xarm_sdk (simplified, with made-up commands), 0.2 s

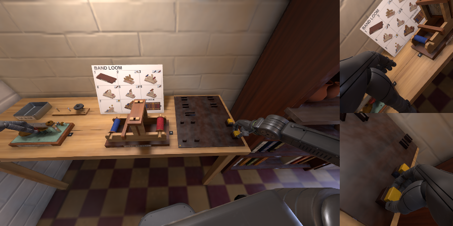R 371 -448 38, -2 0 -100, 98 -22 -2, 24, tips 12 22 106, 19 58 105, 3 59 103, -8 34 55, -18 33 50. L 401 380 237, 0 0 -100, -91 42 0, 81, tips 13 10 103, 18 -89 104, 3 -90 105, -11 -90 102, -24 -88 86. Base. Head -14 46. Camera 129 -20 542, 67 -17 -72, -25 -97 0
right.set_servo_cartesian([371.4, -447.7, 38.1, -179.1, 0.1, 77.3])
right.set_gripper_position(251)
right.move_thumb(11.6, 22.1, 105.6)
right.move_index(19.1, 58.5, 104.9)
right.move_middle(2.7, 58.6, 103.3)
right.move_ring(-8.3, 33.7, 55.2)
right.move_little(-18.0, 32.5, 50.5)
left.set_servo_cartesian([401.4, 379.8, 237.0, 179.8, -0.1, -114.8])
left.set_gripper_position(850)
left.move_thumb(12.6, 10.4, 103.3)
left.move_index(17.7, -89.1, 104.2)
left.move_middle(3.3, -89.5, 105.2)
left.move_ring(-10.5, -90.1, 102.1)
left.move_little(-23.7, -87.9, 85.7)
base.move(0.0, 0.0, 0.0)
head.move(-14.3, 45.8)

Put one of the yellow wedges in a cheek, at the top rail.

right.set_servo_cartesian([372.3, -447.7, 43.6, -179.1, 0.1, 77.3])
right.set_gripper_position(97)
right.move_thumb(11.1, 32.7, 103.5)
right.move_index(18.4, 54.1, 104.0)
right.move_middle(3.0, 53.9, 101.8)
right.move_ring(-8.3, 33.7, 55.0)
right.move_little(-18.3, 32.6, 50.0)
left.set_servo_cartesian([401.4, 379.9, 237.0, 179.8, -0.1, -114.8])
base.move(0.0, -0.1, 0.0)
